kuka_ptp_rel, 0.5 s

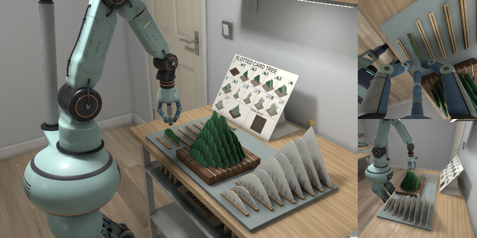R joints -7 11 131 -4 29 68, 336 39 119, 1 -2 -100, 55 -84 2, 19, tips 0 -18 146, 15 9 146, -15 9 147. Torso joints 268. Base. Camera -307 -1213 797, 43 79 -43, 86 -50 -5

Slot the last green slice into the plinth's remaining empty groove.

PTP_REL {A1 -0.46, A2 2.68, A3 -0.29, A4 0.70, A5 -2.10, A6 2.47}
